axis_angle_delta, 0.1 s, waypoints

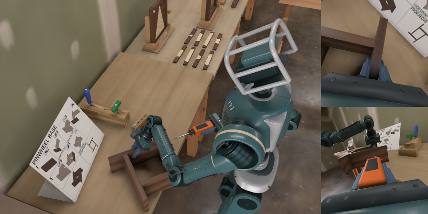R 278 -155 885, 69 72 0, 72 -69 0, 42. L 541 114 886, 39 40 -83, 72 -69 1, 22. Base. Camera 10 1009 2240, 28 -65 -71, -93 -37 -2

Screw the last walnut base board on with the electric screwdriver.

right position: 1.5 1.3 -2.9; rotation: 0.00 0.07 1.00 0.3; gripper: 3.2
left position: -0.2 0.0 -0.3; rotation: -0.04 0.72 0.69 0.3; gripper: 0.0
base: 0.0 0.0 0.0
